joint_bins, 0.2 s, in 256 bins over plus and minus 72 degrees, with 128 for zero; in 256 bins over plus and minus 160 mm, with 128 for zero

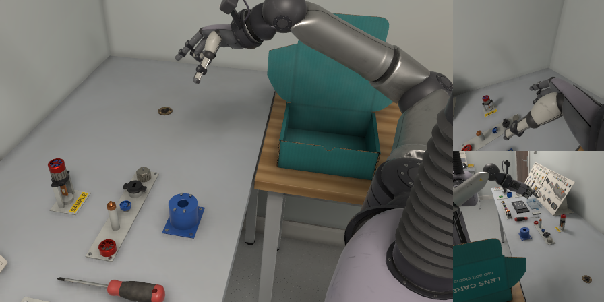R joints 95 92 116 116 -97 -66 82, 483 -310 317, 45 55 -71, 77 -64 0, 61, tips 13 -11 103, 13 89 104, 5 37 62, -9 34 56. Torso joints 726. Base. Camera 103 297 658, 36 -72 -60, -89 -45 1

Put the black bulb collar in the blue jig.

128 128 128 128 128 129 128 192 128 128 128 128 128 128 128 128 128 128 128 128 122 128 128 128
